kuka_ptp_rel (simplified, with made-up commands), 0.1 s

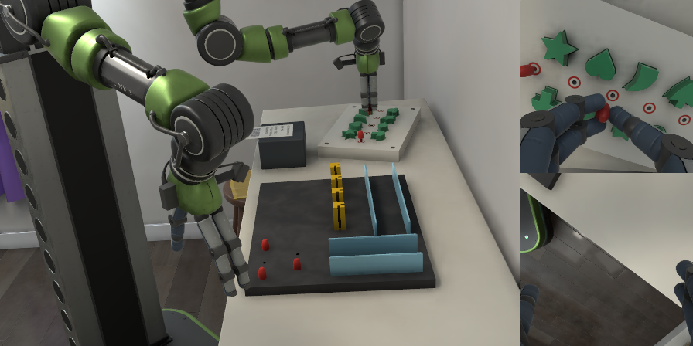R joints -8 58 17 6 -115 9, 665 -123 175, 0 0 -100, 100 0 0, 126, tips 0 -75 146, 12 74 147, -12 74 147. L joints 60 9 87 -36 -84 -106, 265 650 91, 4 -2 -100, -68 73 -4, 1, tips 0 10 145, 12 -10 146, -12 -7 146. Torso joints 744. Base. Camera 1334 -499 656, -73 53 -42, 63 77 -11

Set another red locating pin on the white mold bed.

R: PTP_REL {A1 0.01, A2 -0.04, A3 0.09, A4 0.00, A5 -0.04, A6 -0.01}
L: PTP_REL {A1 0.10, A2 0.14, A3 -0.99, A4 0.09, A5 0.53, A6 0.72}
L: GRIP(0.0)
